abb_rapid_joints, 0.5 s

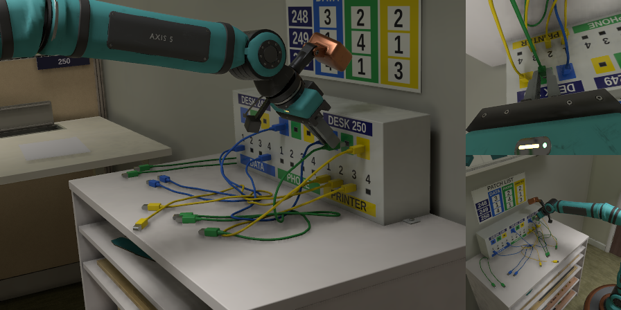R joints 13 3 100 -5 36 7, 808 -179 150, 63 -19 -76, 29 96 0, 13. Camera -194 -963 436, 67 70 -24, 71 -70 -6
MoveAbsJ [12.6,2.9,100.1,-4.9,36.1,7.4], vmax, fine, tool0;
g_MoveTo 13.5;

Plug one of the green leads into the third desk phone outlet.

MoveAbsJ [12.7,4.1,98.8,-4.8,36.2,7.2], vmax, fine, tool0;
g_MoveTo 0.0;
